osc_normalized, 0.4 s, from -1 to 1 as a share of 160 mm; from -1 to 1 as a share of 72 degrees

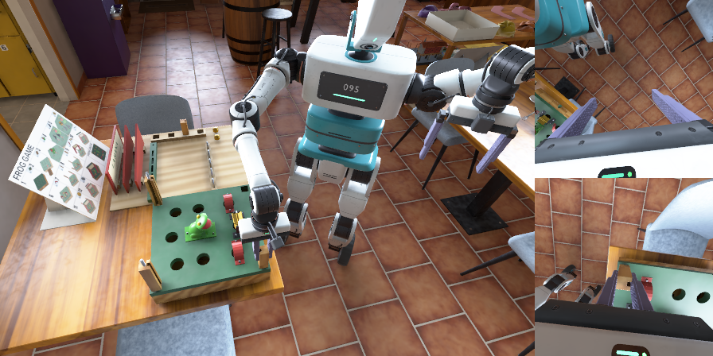R 609 -106 141, 0 0 -100, 56 -83 0, 27. L 319 304 419, 0 0 -100, 0 100 0, 128. Base. Camera 1022 46 939, -65 -23 -73, -36 93 2

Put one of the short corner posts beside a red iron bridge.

[0.000, -0.001, -0.105, 0.000, 0.000, 0.000, 0.99, 0.000, 0.000, 0.000, 0.000, 0.000, 0.000, -1.00, 0.000, 0.000, 0.000]
